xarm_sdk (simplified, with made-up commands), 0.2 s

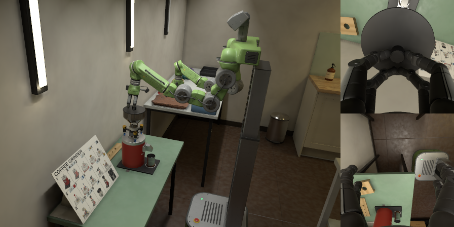R 469 -340 1020, 0 0 -100, -100 0 0, 126, tips 18 -81 143, 18 81 143, -18 81 143, -18 -81 143. L 622 248 1131, 13 3 -99, -26 97 0, 22, tips 18 20 145, 18 -19 145, -18 -6 143, -18 8 143. Base. Camera 10 1777 1811, 21 -89 -40, -96 -26 7
right.set_servo_cartesian([468.6, -340.4, 1019.7, -179.9, 0.1, -90.0])
right.set_gripper_position(850)
right.move_thumb(18.2, -81.2, 142.6)
right.move_index(18.4, 80.5, 142.6)
right.move_middle(-18.4, 81.0, 142.6)
right.move_ring(-18.4, -81.3, 142.8)
left.set_servo_cartesian([622.5, 247.7, 1130.7, -179.9, 7.6, -165.0])
left.set_gripper_position(151)
left.move_thumb(18.4, 19.6, 144.7)
left.move_index(18.4, -18.8, 144.7)
left.move_middle(-18.4, -6.3, 143.2)
left.move_ring(-18.4, 8.2, 143.5)
base.move(0.0, 0.0, 0.0)

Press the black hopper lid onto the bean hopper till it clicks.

right.set_servo_cartesian([469.0, -340.2, 1019.5, -179.9, 0.1, -90.0])
right.move_thumb(18.2, -81.1, 142.7)
right.move_index(18.4, 80.6, 142.6)
right.move_middle(-18.4, 81.1, 143.0)
right.move_ring(-18.4, -81.2, 142.9)
left.set_servo_cartesian([622.4, 247.9, 1127.7, -179.9, 7.6, -165.0])
left.set_gripper_position(176)
left.move_thumb(18.4, 21.5, 144.7)
left.move_index(18.4, -20.6, 144.8)
left.move_middle(-18.4, -6.5, 142.4)
left.move_ring(-18.4, 8.4, 142.7)
base.move(-0.1, -0.1, 0.0)
